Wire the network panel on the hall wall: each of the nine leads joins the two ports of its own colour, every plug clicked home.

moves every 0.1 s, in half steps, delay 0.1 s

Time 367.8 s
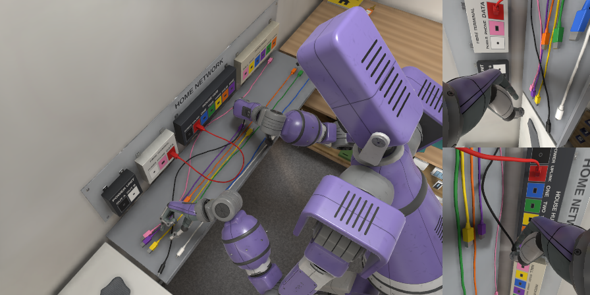C555 R510744467514554583401499517001t515536624i516561624m506544564r490543557e594745433 L449744349440562449565500424012t515472624i515434626m507456575r490460566e529748302

R481490459500470500500 L505476507502540496500
R480490460500468500500 L502474506503540498500
R479490459500468500500 L497474507503538498500
R480490460501468502500 L495476506502538499500
R480490460501468502500 L491476504500540500500
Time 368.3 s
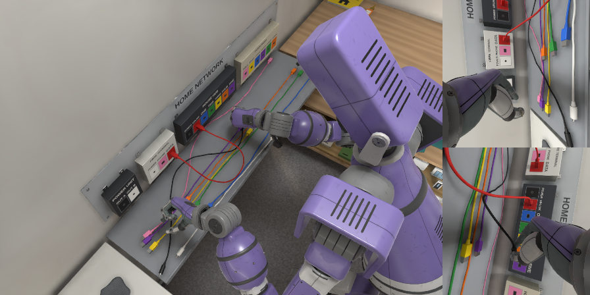C555 R504741456489553584401499488001t515536624i516561624m506544564r490543557e598744435 L449737351428564474534500406012t515472624i515434626m507456575r490460566e525741287

R481490459500468500500 L488480504500540500500
R480490460500468500500 L482484503500540503500
R480490460500468500500 L478490500500540503500
R481490462500468500500 L474496498501538504500
R481490462500468500500 L473498497501538504500
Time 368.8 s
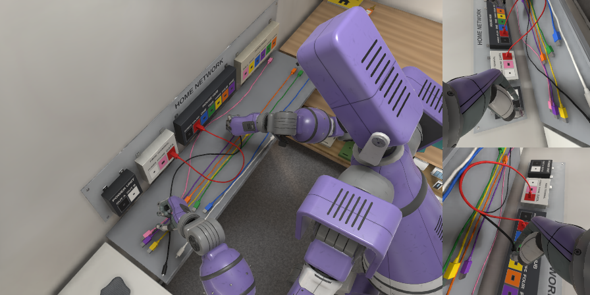C555 R498738445465553578408499460001t515536624i516561624m506544564r490543557e600742439 L444733353422563501498499400012t515472624i515434626m507456575r490460566e519728273

R481490462500468500500 L474502498502540506500
R478490462500468500500 L473504499502540506500e476446473
R478490462500468500500 L473508499503538505500e478464489
R475490461499468498500 L470508502505538507500
R470490460499466498500t501505499 L467510506504538509500
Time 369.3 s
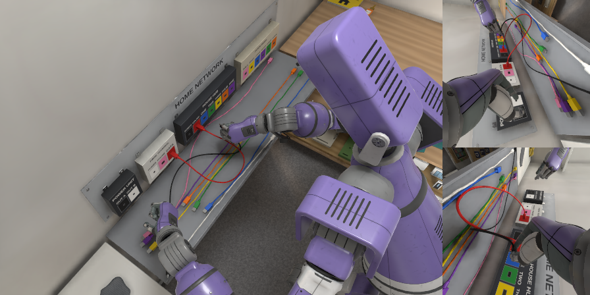C555 R492736434445552565424500435001t515536624i516561624m506544564r490543557e599738445 L437734354424558530464500407012t515472624i515434626m507456575r490460566e513714265

R460494460500468500500t500504499 L466510511503534508500
R445500463500470500500 L465512517503528505500
R437506473500478500500 L466514521502518503500
R440512488498488501500t501505499i501495499 L470514521
R450514498t501507498i501493498m500501499r500500499 L477512516
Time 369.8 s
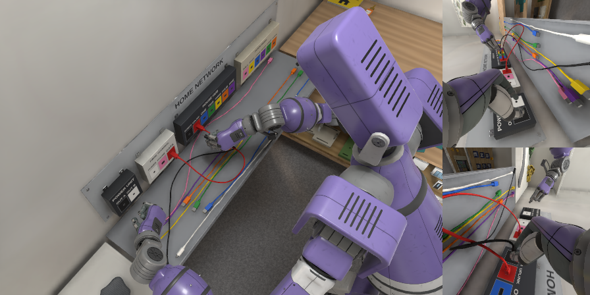C555 R478736425431553550442500419001t514537624i516561624m506544564r490543557e589733449 L428737358431553549443500418012t515472624i515434626m507456575r490460566e506717274

R462512505500498500500t501508498i501492498 L484508511
R477508506t501503499i500496499 L489504508
R491504504
Rm500500501r500500501
Rt501505499
